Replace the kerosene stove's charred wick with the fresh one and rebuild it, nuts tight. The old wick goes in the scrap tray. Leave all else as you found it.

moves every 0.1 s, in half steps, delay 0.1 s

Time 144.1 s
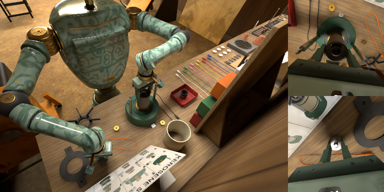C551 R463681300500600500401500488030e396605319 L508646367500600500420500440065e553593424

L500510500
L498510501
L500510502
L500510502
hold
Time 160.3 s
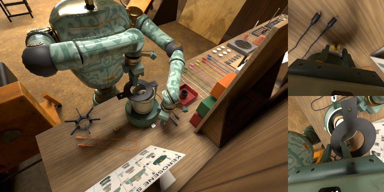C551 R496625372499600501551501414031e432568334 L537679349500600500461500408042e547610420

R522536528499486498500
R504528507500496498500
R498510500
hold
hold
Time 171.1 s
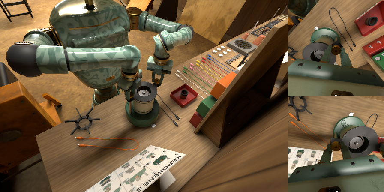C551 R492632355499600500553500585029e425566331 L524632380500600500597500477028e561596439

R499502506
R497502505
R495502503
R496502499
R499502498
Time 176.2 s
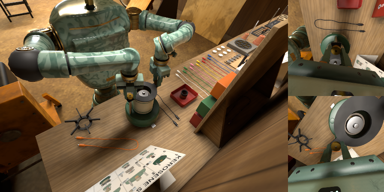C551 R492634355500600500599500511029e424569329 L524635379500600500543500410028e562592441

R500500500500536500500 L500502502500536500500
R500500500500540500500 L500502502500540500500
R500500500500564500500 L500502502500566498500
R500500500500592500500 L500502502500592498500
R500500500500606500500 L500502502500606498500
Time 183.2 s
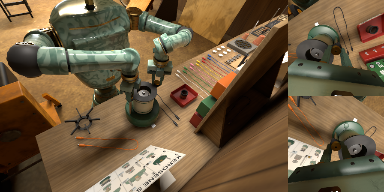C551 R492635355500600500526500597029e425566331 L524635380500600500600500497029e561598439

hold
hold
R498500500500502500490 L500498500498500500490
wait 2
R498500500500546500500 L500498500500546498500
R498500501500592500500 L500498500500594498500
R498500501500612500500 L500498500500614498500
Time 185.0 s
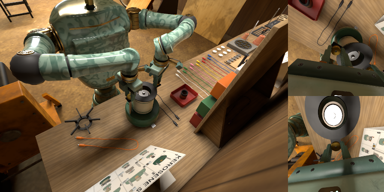C551 R491635355500600500562500422029e424572329 L524635379500600500438500421028e562585442

R500500500500614500500 L500498502500614498500
R500500500502614500500 L499498504500612498500
R500500500500616500500 L499498504500614498500
R500500500500616500500 L499498504500616498500
R500500500500614500500 L499498504500614498500
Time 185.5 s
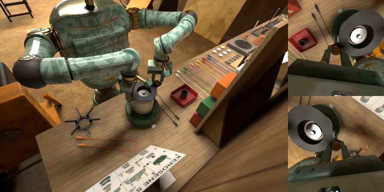C551 R491635355500600500464500407029e425575328 L524635379499600500401499513028e561580442

R500500500500612500500 L499498504500612498500
R500500500500614500500 L501498502500614498500
R500500500500614500500 L501498502500614498500
R500500500500614500500 L501498502501612496500
R500500500500614500500 L501498502501612496500
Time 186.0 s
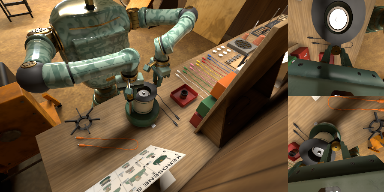C551 R492635355500600500401500484029e425580327 L524635379499600500462499593028e560576443

R498500500500614500500 L501498502500614498500
R498500500500614500500 L501498502500614498500
R498500500500614500500e501532496 L501498502500614498500
R498500500500612500500 L501498502500612498500
R498500500500604500500 L501498502500604498500
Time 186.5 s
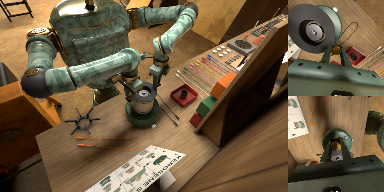C551 R492635355500600500437500578029e425586326 L524635380500600500561500579028e559572442

R498500500500568500500 L500498502500566498500
R498500500500526500510 L500498500500526500510
R498500500500504500508 L500498500500504500508
hold
L500500502
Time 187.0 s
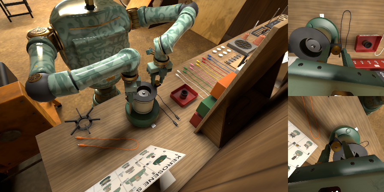C551 R492635355500600500483500599037e426589326 L524635379500600500592500539036e559570443

R500498502500492500500 L500500502500492498500
R500498502500452500500 L500500502500454500500
R500498502500410500500 L500498500500412500500
R500498500500390500500 L500500502500390500500
R500500500500386500500 L498500501500386500500
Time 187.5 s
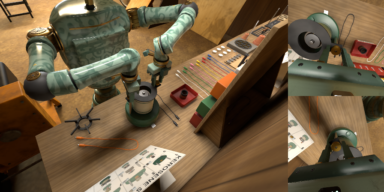C551 R492635355500600500452500588037e425587326 L524635380500600500575500567036e559571443

R498500501500386500500 L500498500498386500500
R498498501500386500500 L500498500498386500500
R500498500500388500500 L500500502500388502500
R500498500500388500500 L500500502500388502500
R500498502500386498500 L500500500500386500500
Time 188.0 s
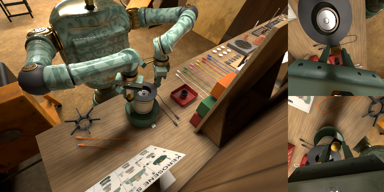C551 R492635355500600500400500503037e425581326 L524635380500600501480499598036e560574442

R500500502500388498500 L498498500500386500500
R498500500500386500500 L498498500498386500500
R500498500500386500500 L500500502498388500500
R500498502500388500500 L500500502500388500500
R500498502500386498500 L500500502500386500500
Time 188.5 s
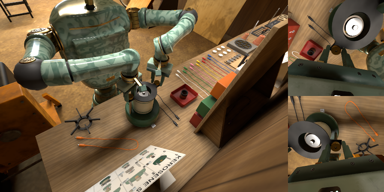C551 R492635355499600501447500415037e425576327 L524635380500600500405500532036e561578442

R498498501500386498500 L498498500500386500500
R498498500500388500500 L498498500500388500500
R500500500498388500500 L498500501500388500500
R502498500500388500500 L500500502498388500500
R500500502500386500500 L500500500498386500500
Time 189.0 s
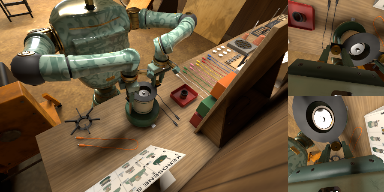C551 R492635355500600500547500412037e425572329 L524635380500600500425500434036e562583442

R498500501500386500500 L500500500500386502500
R498498500500386500500 L500500500500386502500
R500498500500386500500 L500498500500386500500
R500498502500388500500 L498498501500388500500
R500500502500386500500 L498500501500386500500
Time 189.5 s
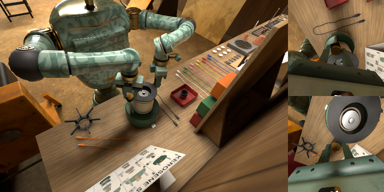C551 R492635355500600500600500496037e425569330 L524635379500600500519500402036e562589441

R500500500500386500500 L500500502500386500500e498532493
R500498500500386500500 L500500500500386500500
R500498500500386500500 L500500500500388500500
R498500501500394500500 L500500502500394502500
R498500501500434500500 L500500502500432500500
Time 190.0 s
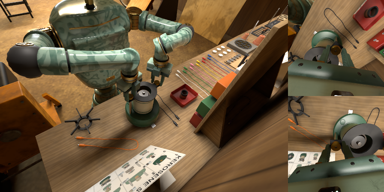C551 R492635355500600500562500578037e425567331 L524635379500600500591500458036e561596439

R500498500500474500486 L500500502500474500485
R500498500
hold
hold
hold
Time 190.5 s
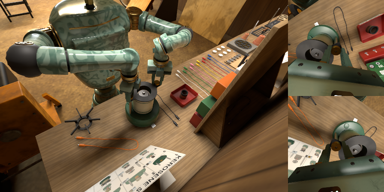C551 R492635355500600500526500597037e424566331 L524635380500600500600500497029e561599439

hold
L500498500500500500490
hold
hold
R500500500500500500490
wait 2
R500500500500546500500 L500498500500548500500
R500500500500594500500 L500498500500594498500
R500500500500612500500 L500498500500612498500
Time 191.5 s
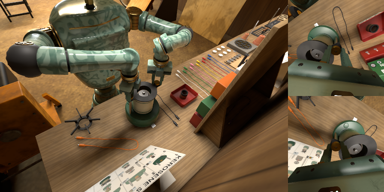C551 R492635355500600500538500593028e424566331 L524635380500600500599500485029e561598439

R500500500500612500500 L500498500500612498500
R500500500500614500500 L500498500500614498500
R500500500500614500500 L500498500500614498500
R500500500500614500500e501518494 L498498500500614500500
R500500500502614500500 L498498500500612500500
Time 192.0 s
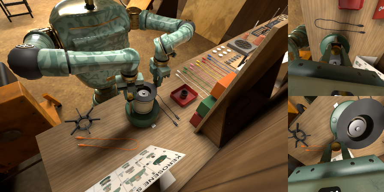C551 R492635355500600500597500525028e425568330 L524635380500600500546500411029e562590441

R500500500502614500500 L498498501500614498500
R500500500500612500500 L498498501500614498500
R498500500500612500500 L498498501500612500500
R498500500500612500500 L498498501500612500500
R498500500500614500500 L500498502500614500500
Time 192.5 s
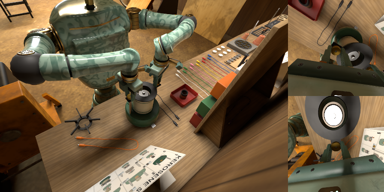C551 R492635355500600500562500422028e425572329 L524636379500600500438500421029e562584442

R498500500500616500500 L499498504500614498500
R498500500500614500500 L499498504500612498500
R498500500500614500500 L499498504500614498500
R498500500500614500500 L499498504500614498500
R498500500500614500500 L499498504500612498500
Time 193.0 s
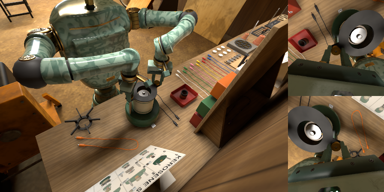C551 R492635355500600500473500404028e425575328 L524636379499600500400499504029e561579442

R498500500500614500500 L501498504500614498500
R498500500500614500500 L501498502501614496500
R500500500500614500500 L501498502501614496500
R500500500500612500500 L501498502500612498500
R500500500500614498500 L501498502500614498500
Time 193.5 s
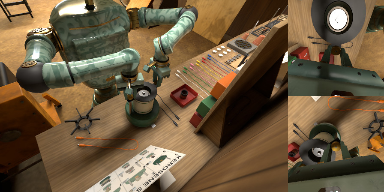C551 R492635355500600500403500474028e425579327 L524636379499600500453499588029e560575442

R500500500500614498500 L501498502500614498500
R500500500500614500500 L501498502500612498500
R500500500500614500500 L502498500499612498500
R500500500500614500500 L502498500499614498500
R500500500500606500500 L502498500500606498500
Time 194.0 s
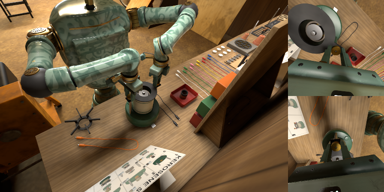C551 R492635355500600500429500571028e425585326 L524636380500600500552500585029e559571443

R500500500500566500500 L502498500500568498500
R500500500500526500510 L500498500500526500510
R500500500500504500509 L500498500500504500508
R500500502500492500500 L500500500500492498500
R498500501500452500500 L500500502500452498500
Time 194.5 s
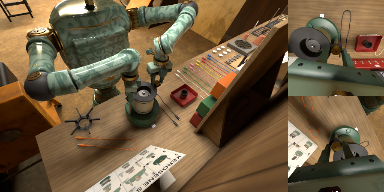C551 R492635355500600500484500599037e426588326 L524636380500600500592500539037e559570443

R498498501500410500500 L500498502500412500500
R500498500500392500500 L500498500500392500500
R500498500500386500500 L500500500500386500500
R500498502500386498500 L498500500498386500500
R500498502500386498500 L500500502498386500500
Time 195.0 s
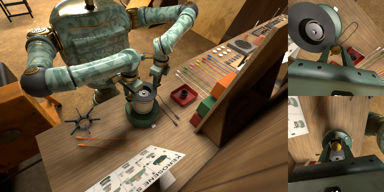C551 R492635355500600500421500561037e425583326 L524636379500600501542499591037e559572442

R498500501500386500500 L500500502500384502500
R500498500500386500500 L500498502500386502500
R500498500500386500500 L500500502500386500500
R500498500498386500500 L498500500500386500500
R500500502500386498500 L498498500498386500500
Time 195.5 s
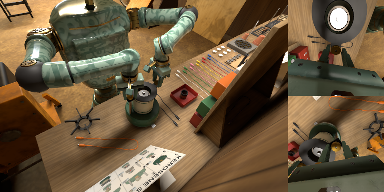C551 R492635355500600500407500463037e425578327 L524636380500600501442499582037e560575442

R498500501500384500500 L500498502498386500500
R498498500500386500500 L500500502500386500500
R500498502500388500500 L500500500500386502500
R500498502500388498500 L498498500498386500500
R500500500500386500500 L500500502500386500500
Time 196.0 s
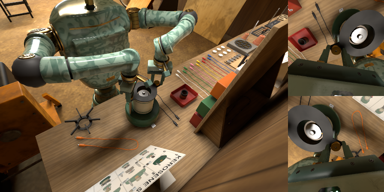C551 R492635355500600500486500401037e425573328 L524636379499600500400500491037e561580442

R500498500500386500500 L498500501500386500500
R500498500500386500500 L500500500500386500500
R500500502500386500500 L500500500500388500500
R498500501500388500500 L500500500500388502500
R498498500500388500500 L498498501498388500500
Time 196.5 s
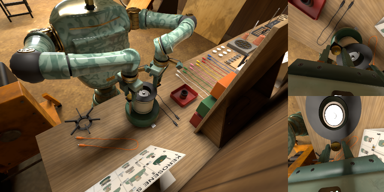C551 R492635355499600500579500438037e425570329 L524636380500600500458500409037e562585442

R500498500500388500500 L500498502500388500500e501528496
R500498500500384500500 L498500501500386500500
R500500500500386500500 L500500500500386500500
R500500502500388500500 L500500500500388500500
R498498501500388500500 L500500500500388502500
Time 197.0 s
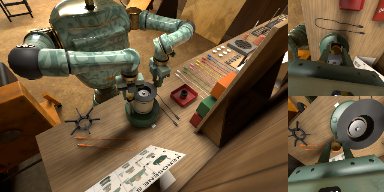C551 R492635355500600500593500537037e425568330 L524636380500600500558500418037e562592441

R500498502500386500500 L500500502500388502500
R500500500500394500500 L500500502500394500500
R500500500500434500500 L500500502500432500500
R498498500500474500485 L498498500500474500485
hold
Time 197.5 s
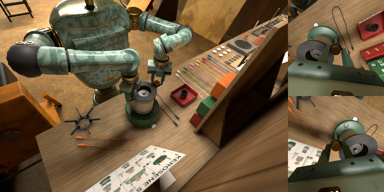C551 R492635355500600500530500595037e425566331 L524636380500600500600500492037e562598439

hold
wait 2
R500498500500502500490
L500500500500500500490
hold
hold
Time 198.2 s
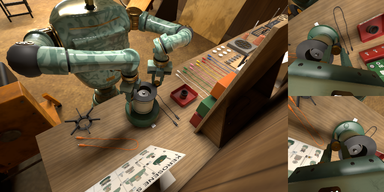C551 R492635355500600500526500596028e425566331 L524636380500600500600500497028e561598439

R498498500500544500500 L500500500499544498500
R498498500500586500500 L500500500499588498500
R498498500500604500500 L500500500500606498500
R500498500500606500500 L500500500500606498500
R500498500500606500500 L500500500500606498500
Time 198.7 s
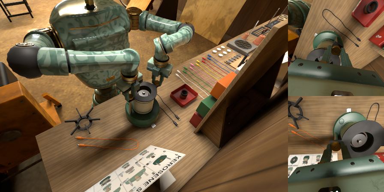C551 R492635355500600500576500565028e424567330 L524636380500600500581500441028e562594440

R500498500500608500500 L500500500500606498500
R500498500500606500500e500516494 L500500500500606498500
R500498500500608500500 L498500500500608498500
R500498500500606500500 L498500500499606498500
R500498500500608500500 L498500501500608500500
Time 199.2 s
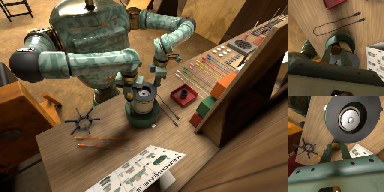C551 R492635355500600500598500483028e425570329 L524636379500600500506500400028e562588441

R500498500502608500500 L498500501500608500500
R500498500502606500500 L498500501500606500500
R500498500500606500500 L500500502500606500500
R500498500500608500500 L500500502500608500500
R500498500500608500500 L500500502500606498500
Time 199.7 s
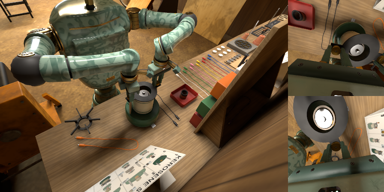C551 R492635355500600500531500405028e424573328 L524636379499600500415499448028e562583442

R500498500500606500500 L500500502500606498500
R500498500500606500500 L500500502500606498500
R500498500500606500500 L500500502500606498500
R500498500500606500500 L500500502500608498500
R500498500502606500500 L501500502500606498500
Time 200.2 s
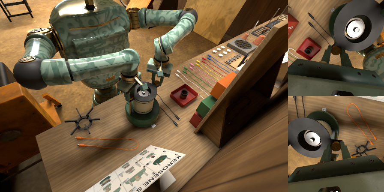C551 R492635355500600500439500421028e425576327 L524636379499600500409499542028e561578442

R500498500502608500500 L501500502500606498500
R500498500500606500500 L501500502500606498500
R500498500500608500500 L501500502499608498500
R500498500500606500500 L501500502499606498500
R500498500500606500500 L501500502500606498500
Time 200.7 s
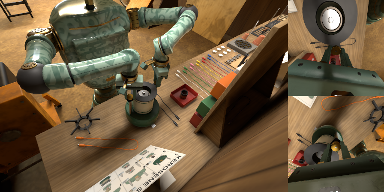C551 R492635355500600500400500508028e425580327 L524636379500600500485499599028e560574442

R498498500500600500500 L501500502500600498500
R498498500500564500500 L502500500500564498500
R498498500500524500500
hold
R500500500500500500500 L500500500500500500500
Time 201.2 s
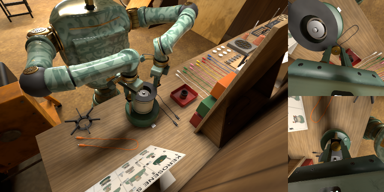C551 R492635355500600500420500560028e425583326 L524636380500600500540500592028e559572442

hold
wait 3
R500500500500538500500 L500500500500538500500
R500500500500576502500 L500500500498578500500
R500500500500594502500 L500500500498596500500
R500500500500590500500 L500500500500592500500
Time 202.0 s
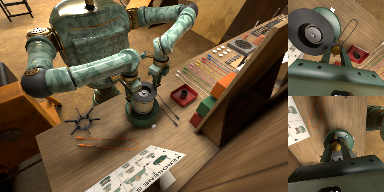C551 R492635355500600500445500584028e425585326 L524636380500600500569500572029e559571443

R500500500500560498500 L498498500500558500500
R498500500500526500500 L498498500500522500500
hold
hold
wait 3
L496498499
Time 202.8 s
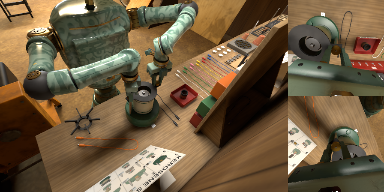C551 R492635355500600500477500597029e426587326 L524636380500600500589500546028e559570443

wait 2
R500500500
R500500500500502498510
R500500500500502498508
R498498501500494500500
R498498501500462500500
R498498500500426500500 L496498499500502500500
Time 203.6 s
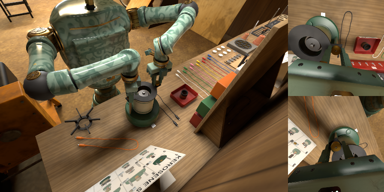C551 R492635355500600500476500597037e425587326 L524636380500600500589500545028e559570443

R498500500500408500500
R498500500500412500500
R498500500500444500500
hold
hold
